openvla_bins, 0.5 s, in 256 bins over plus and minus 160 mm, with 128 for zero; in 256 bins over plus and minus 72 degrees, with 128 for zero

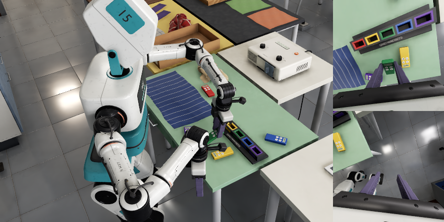R 124 279 1333, 9 75 65, -6 66 -75, 62. L 238 95 1660, -3 69 73, 29 70 -65, 39. Base. Camera 1999, -9 -76 -65

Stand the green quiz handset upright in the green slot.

128 128 128 128 128 128 124 172 98 116 144 157 81 60 128 128 128
